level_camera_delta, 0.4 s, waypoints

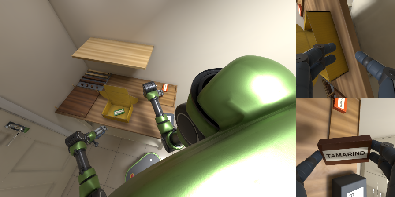R 75 749 533, 55 74 38, 81 -59 -4, 80, tips 0 -49 145, 12 48 146, -12 48 146. L -345 847 257, 50 61 61, -48 79 -39, 33, tips 0 26 146, 12 -25 147, -12 -25 147. Base. Head -37 56. Camera 919, 0 83 55, 100 0 0

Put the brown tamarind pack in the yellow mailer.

R453478456497449472485t500510500i500492500m500490500 L500500500500500500499t500500500i500500500m500500500
